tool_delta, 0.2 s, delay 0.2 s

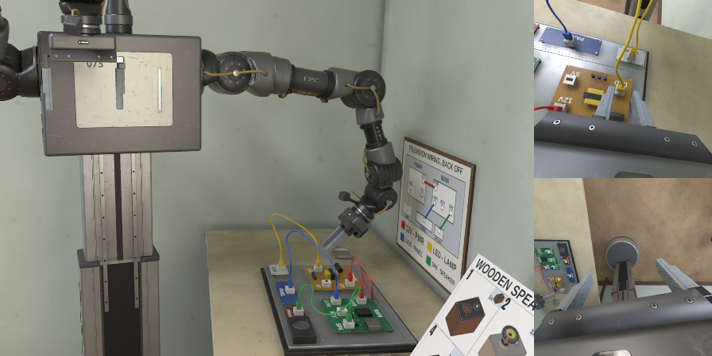R -326 96 1061, 0 100 0, -94 0 -35, 110. L 191 538 1603, -69 72 -8, -11 0 99, 30. Base. Camera 640, 0 21 98, 100 -2 0

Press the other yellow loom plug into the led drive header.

R500500500 L555521436500500500500 B500500500
